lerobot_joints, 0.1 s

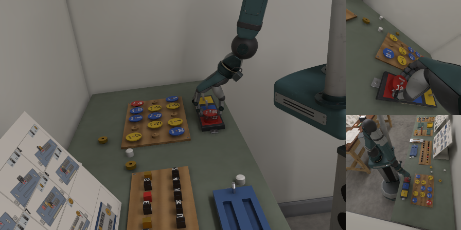R joints -48 21 145 -22 0, 309 304 49, 0 0 -100, 67 75 0, 43, tips 15 17 125, 21 75 125, 4 75 125. Torso joints 683. Base. Camera -568 743 508, 85 -30 -42, -38 -92 -11
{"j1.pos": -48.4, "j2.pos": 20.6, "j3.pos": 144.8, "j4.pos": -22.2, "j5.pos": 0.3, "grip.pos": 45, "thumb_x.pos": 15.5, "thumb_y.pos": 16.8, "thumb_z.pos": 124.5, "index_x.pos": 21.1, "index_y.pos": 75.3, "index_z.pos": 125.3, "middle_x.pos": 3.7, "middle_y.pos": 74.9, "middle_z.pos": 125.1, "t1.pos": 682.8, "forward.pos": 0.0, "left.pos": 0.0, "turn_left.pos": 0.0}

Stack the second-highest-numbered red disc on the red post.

{"j1.pos": -48.5, "j2.pos": 23.4, "j3.pos": 144.6, "j4.pos": -24.8, "j5.pos": 0.3, "grip.pos": 31, "thumb_x.pos": 15.4, "thumb_y.pos": 17.8, "thumb_z.pos": 124.5, "index_x.pos": 21.2, "index_y.pos": 74.8, "index_z.pos": 125.4, "middle_x.pos": 3.7, "middle_y.pos": 75.0, "middle_z.pos": 125.2, "t1.pos": 682.8, "forward.pos": 0.0, "left.pos": 0.0, "turn_left.pos": 0.0}
